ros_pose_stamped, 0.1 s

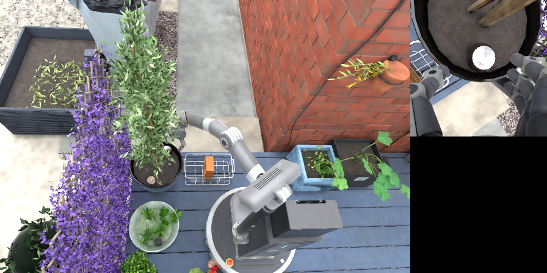R 570 532 376, -19 34 -92, 53 83 20, 107, tips 0 -66 176, 30 64 178, 0 64 178, -30 64 178. Camera -301 478 2032, 49 -10 -87, -4 -100 9
pose: {position: {x: 0.5704, y: 0.5319, z: 0.3757}, orientation: {x: -0.259, y: -0.945, z: -0.143, w: 0.141}}
gripper: {position: 0.1071}
thumb: {thumb_x: 0.0000, thumb_y: -0.0665, thumb_z: 0.1755}
index: {index_x: 0.0303, index_y: 0.0639, index_z: 0.1781}
middle: {middle_x: 0.0000, middle_y: 0.0640, middle_z: 0.1781}
ring: {ring_x: -0.0303, ring_y: 0.0640, ring_z: 0.1781}

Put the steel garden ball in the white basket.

pose: {position: {x: 0.5675, y: 0.5468, z: 0.3434}, orientation: {x: -0.267, y: -0.943, z: -0.140, w: 0.138}}
gripper: {position: 0.1075}
thumb: {thumb_x: 0.0000, thumb_y: -0.0669, thumb_z: 0.1755}
index: {index_x: 0.0303, index_y: 0.0643, index_z: 0.1780}
middle: {middle_x: 0.0000, middle_y: 0.0643, middle_z: 0.1780}
ring: {ring_x: -0.0303, ring_y: 0.0643, ring_z: 0.1780}
